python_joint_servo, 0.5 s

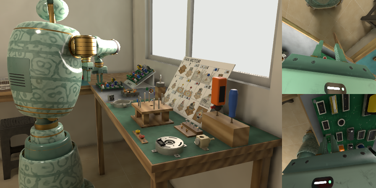R joints 100 -6 -105 59 -111 91 -13, 550 61 41, 0 0 -100, 77 -64 0, 13. L joints 105 19 -99 119 119 -99 112, 385 34 94, 0 1 -100, 31 95 1, 38. Torso joints 237. Base. Camera -827 -1104 389, 84 49 -24, 50 -86 -1
right.servo_j([1.747, -0.103, -1.828, 1.035, -1.944, 1.588, -0.219])
right.gripper.move(0.013)
left.servo_j([1.839, 0.336, -1.730, 2.069, 2.075, -1.722, 1.947])
left.gripper.move(0.038)
torso.move(0.237)
base.move(0.000, 0.000, 0.000)

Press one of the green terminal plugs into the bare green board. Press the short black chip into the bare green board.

right.servo_j([1.750, -0.101, -1.826, 1.035, -1.941, 1.591, -0.223])
right.gripper.move(0.032)
left.servo_j([1.837, 0.336, -1.731, 2.068, 2.073, -1.722, 1.946])
torso.move(0.238)
